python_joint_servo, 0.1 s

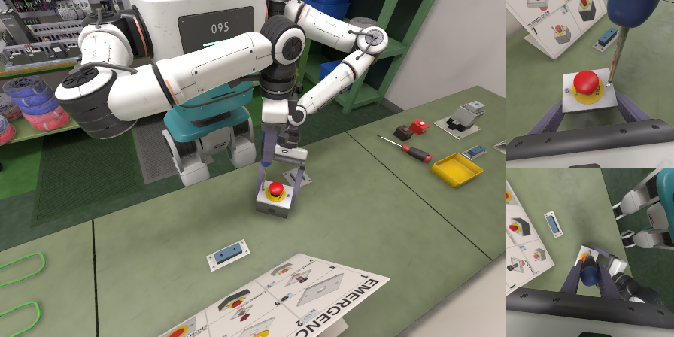R joints 92 15 -79 97 -86 101 -152, 409 -15 237, -1 0 -100, -81 58 0, 35. L joints 82 34 -119 118 -150 42 66, 429 20 31, 40 -44 -81, -74 -67 0, 101. Torso joints 379. Base. Camera 723 -274 638, -54 37 -76, 53 84 3
right.servo_j([1.607, 0.267, -1.385, 1.700, -1.502, 1.765, -2.649])
right.gripper.move(0.035)
left.servo_j([1.430, 0.597, -2.078, 2.056, -2.622, 0.736, 1.149])
left.gripper.move(0.101)
torso.move(0.379)
base.move(0.000, 0.000, 0.000)

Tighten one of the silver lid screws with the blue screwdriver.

right.servo_j([1.591, 0.269, -1.395, 1.707, -1.519, 1.753, -2.709])
right.gripper.move(0.000)
left.gripper.move(0.091)
